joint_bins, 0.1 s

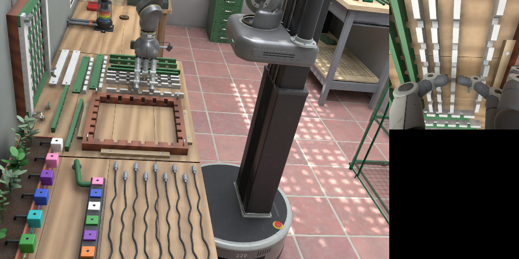R joints 30 47 16 125 -58 18 -60, 457 -111 823, 0 -2 -100, 2 100 -2, 18, tips 0 -24 158, 30 123 158, 0 17 160, -30 123 158. Torso joints 849. Base. Camera 512 1468 1600, -16 -83 -54, -99 10 13

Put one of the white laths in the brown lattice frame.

128 128 128 128 128 128 128 26 128 125 127 128 128 128 128 127 127 128 128 128 128 128 128 128
